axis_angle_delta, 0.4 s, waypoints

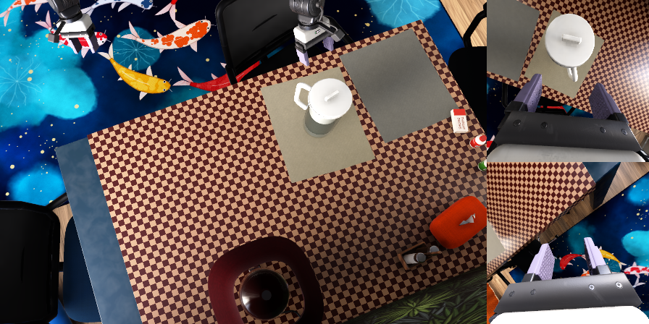R 482 -46 1066, 33 36 -87, 41 -89 -21, 52. L 178 629 1137, 23 44 -87, 89 -45 1, 81. Base. Camera 868 765 2297, -23 -13 -96, -49 87 0

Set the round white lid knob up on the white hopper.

done
